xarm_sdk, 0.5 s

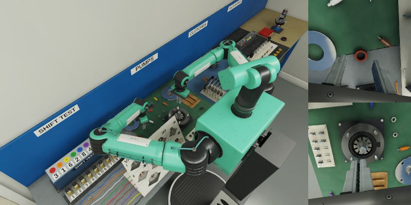R 454 -116 252, -1 -1 -100, 99 12 -1, 3. L 546 134 140, 0 0 -100, -94 34 0, 45. Base. Camera -68 572 1273, 47 -42 -77, -69 -73 -2
right.set_servo_cartesian([454.4, -115.8, 252.0, -179.6, 0.4, 97.1])
right.set_gripper_position(24)
left.set_servo_cartesian([546.3, 133.7, 139.9, -179.9, 0.1, -109.9])
left.set_gripper_position(351)
base.move(0.0, 0.0, 0.0)

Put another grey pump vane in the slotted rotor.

right.set_servo_cartesian([462.2, -113.5, 129.6, -180.0, 0.4, 92.9])
right.set_gripper_position(0)
left.set_servo_cartesian([545.9, 133.5, 140.1, -179.9, 0.2, -109.9])
base.move(0.1, -0.2, 0.0)
